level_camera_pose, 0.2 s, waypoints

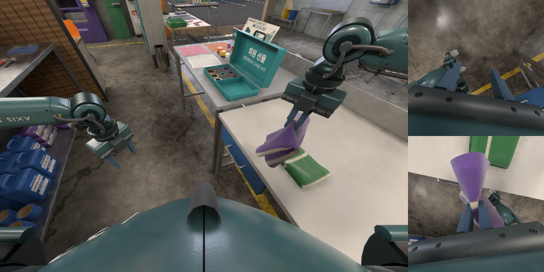R 255 283 298, 0 100 1, 72 1 -70, 12. L -274 416 275, 0 100 0, 49 0 87, 58. Base. Head 0 48. Camera 1358, 0 74 67, 100 0 0
R564571324500600501572501430012 L431604319500600500549500587058 B500500500 E500500

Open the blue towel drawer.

R564576324500600501572501430006 L431609319 E499500
